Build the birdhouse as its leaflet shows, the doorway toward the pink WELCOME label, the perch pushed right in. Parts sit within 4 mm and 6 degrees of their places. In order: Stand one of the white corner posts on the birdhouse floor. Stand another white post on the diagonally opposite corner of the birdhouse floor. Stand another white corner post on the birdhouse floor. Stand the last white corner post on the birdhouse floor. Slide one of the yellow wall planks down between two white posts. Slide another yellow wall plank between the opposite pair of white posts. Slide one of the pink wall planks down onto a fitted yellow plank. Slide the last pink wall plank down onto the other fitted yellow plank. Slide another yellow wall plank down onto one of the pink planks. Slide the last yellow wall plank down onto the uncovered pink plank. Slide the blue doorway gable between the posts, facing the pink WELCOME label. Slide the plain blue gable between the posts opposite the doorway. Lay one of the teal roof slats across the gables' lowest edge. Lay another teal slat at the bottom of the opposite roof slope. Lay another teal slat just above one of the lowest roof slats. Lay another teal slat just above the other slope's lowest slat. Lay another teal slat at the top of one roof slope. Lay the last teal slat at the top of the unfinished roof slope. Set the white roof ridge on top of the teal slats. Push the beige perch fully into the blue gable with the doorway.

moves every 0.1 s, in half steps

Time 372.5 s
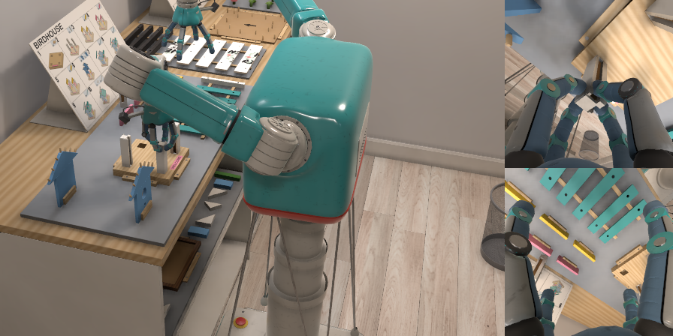C535 R461710701501600499474499403126t500427623i572500623m500572623r428500623e522665738 L449742617508599491404510525011t500511621i512500621m500487621r488500621e445659556

Lt501478484i469499476m503530477r528499480
Lt501478484i469499476m503530477r527499480
Lt501478484i469499476m503530477r527499480
Lt501488493i482499490m502517490r515499491
Lt500501500i499500500m500501500r501500500
Lt500502500i501500500m500499500r499500500
Lt500503500i502500500m500498500r497500500
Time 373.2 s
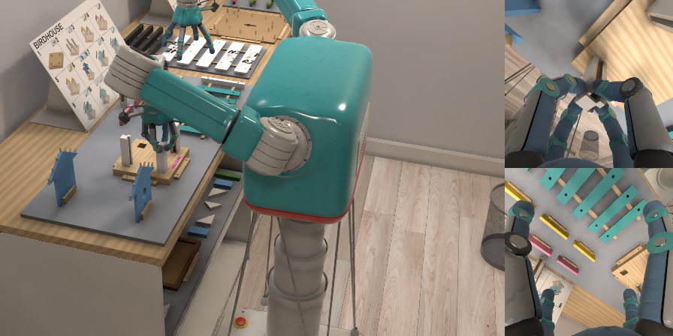C535 R461710701501600499474499403126t500427623i572500623m500572623r428500623e522665738 L449741617508599491404510526014t500513622i514500622m500485622r487500622e445659557

Lt500504500i503500500m500497500r496500500
Lt500507501i506500500m500494500r492500501
Lt500510502i507500501m500493501r489500502
Lt500511503m500495502r488500503
Lt500507501r488500503
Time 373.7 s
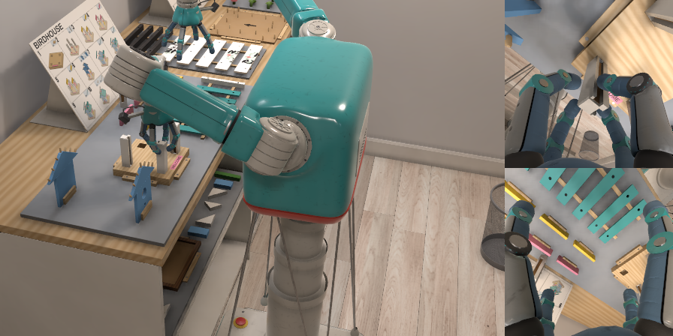C535 R461710701501600499474499403126t500427623i572500623m500572623r428500623e522665738 L448742617508599490404510526030t500522623i521500622m500479622r483500621e445659557

Lt500502501m500499501r488500503
Lt500499500r488500503
Lt500498500r488500504
Lr496500502
Lr504500500
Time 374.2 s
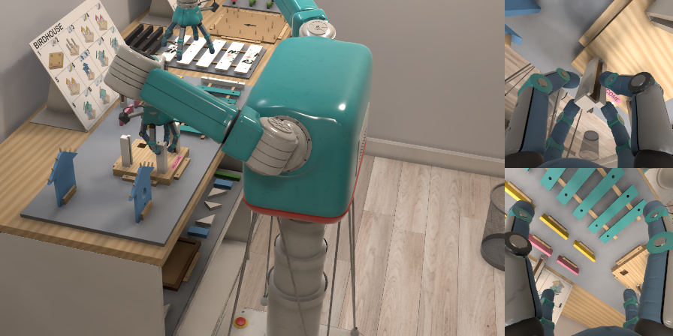C535 R461710701501600499474499403126t500427623i572500623m500572623r428500623e522665738 L449742617508599491404510526032t500523623i522500623m500478623r471500625e445659557

Lr506500499
hold
Lr503500499
hold
R496494500500498500500t500508500i492500500m500492500r508500500 L503488499
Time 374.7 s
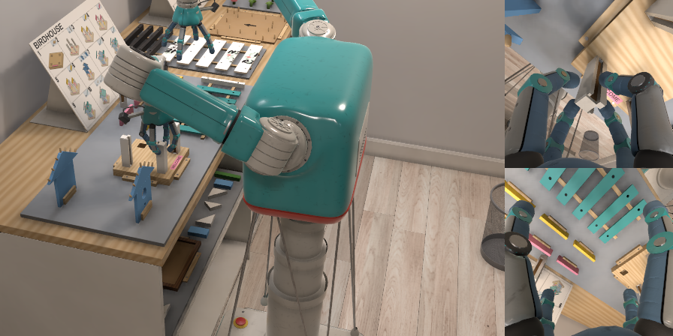C535 R461710701501600499474499403126t500427623i572500623m500572623r428500623e522665738 L449742617508599491404510526032t500523623i522500623m500478623r477500624e445659557

R485486503499496502500t500512500i488500500m500488500r512500500 L501474498
R462486508500490504500t500511500i489500500m500489500r511500500 L497456487500510500500
R439496514501484507500t500509499i490500499m500490499r510500499 L495440470503524499500
R418510519500480509500t500506500i489500500m500489500r511500500 L490436450504540497500
R401520522499474511500t500505500i489500500m500489500r511500500 L483442431506554496500
